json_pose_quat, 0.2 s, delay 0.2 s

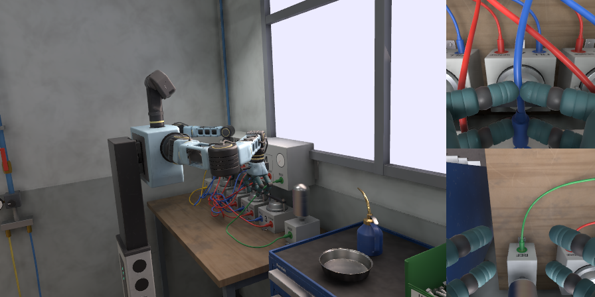R 345 -314 254, -2 0 -100, 0 100 0, 46, tips 19 -31 115, 19 31 115, -19 31 115, -19 -31 115. L 498 226 223, -1 1 -100, 2 100 1, 0, tips 19 7 107, 19 -9 107, -19 -11 106, -19 12 107. Base. Camera -325 -1436 674, 42 89 -17, 90 -44 -7
{"right": {"position": [0.345, -0.314, 0.254], "rotation": [0.011, 0.000, -1.000, -0.001], "gripper": 0.046, "thumb": [0.019, -0.031, 0.115], "index": [0.019, 0.031, 0.115], "middle": [-0.019, 0.031, 0.115], "ring": [-0.019, -0.031, 0.115]}, "left": {"position": [0.498, 0.226, 0.223], "rotation": [0.005, -0.009, -1.000, -0.003], "gripper": 0.000, "thumb": [0.019, 0.007, 0.107], "index": [0.019, -0.009, 0.107], "middle": [-0.019, -0.011, 0.106], "ring": [-0.019, 0.012, 0.107]}, "base": [0.000, 0.000, 0.000]}

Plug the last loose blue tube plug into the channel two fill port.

{"right": {"position": [0.344, -0.314, 0.254], "gripper": 0.045}, "left": {"position": [0.506, 0.227, 0.223], "rotation": [-0.008, 0.004, -1.000, 0.001], "thumb": [0.019, -0.009, 0.091], "index": [0.019, 0.015, 0.081], "middle": [-0.019, 0.010, 0.083], "ring": [-0.019, -0.011, 0.082]}}
